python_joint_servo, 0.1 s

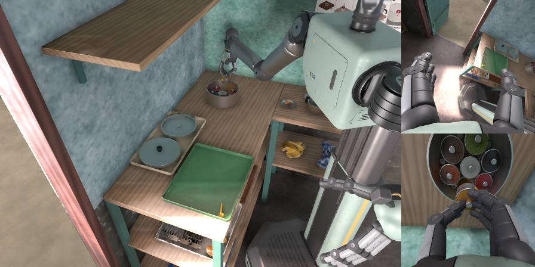R joints 12 33 70 66 23 -98 -79, 232 -802 144, 9 -3 -100, 95 -30 10, 9, tips 0 -12 145, 23 8 145, 0 14 147, -23 9 145. L joints 95 132 -65 133 -61 37 -169, 332 447 526, 66 -40 -64, -30 -92 27, 126, tips 0 76 145, 23 -74 147, 0 -74 147, -23 -74 147. Torso joints 912. Base. Camera 609 730 1026, -10 -75 -65, -99 16 -4
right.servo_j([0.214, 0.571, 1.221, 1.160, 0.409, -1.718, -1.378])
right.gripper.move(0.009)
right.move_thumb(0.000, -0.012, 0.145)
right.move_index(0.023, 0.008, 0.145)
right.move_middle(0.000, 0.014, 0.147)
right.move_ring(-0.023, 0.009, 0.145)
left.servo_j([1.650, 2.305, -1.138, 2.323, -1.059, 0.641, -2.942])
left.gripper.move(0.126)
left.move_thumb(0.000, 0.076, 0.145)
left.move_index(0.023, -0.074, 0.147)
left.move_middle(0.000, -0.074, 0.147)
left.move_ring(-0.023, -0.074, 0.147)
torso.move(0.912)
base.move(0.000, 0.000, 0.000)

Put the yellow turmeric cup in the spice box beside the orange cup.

right.servo_j([0.227, 0.567, 1.250, 1.103, 0.393, -1.655, -1.388])
right.gripper.move(0.000)
right.move_thumb(0.000, -0.007, 0.143)
right.move_middle(0.000, 0.006, 0.144)
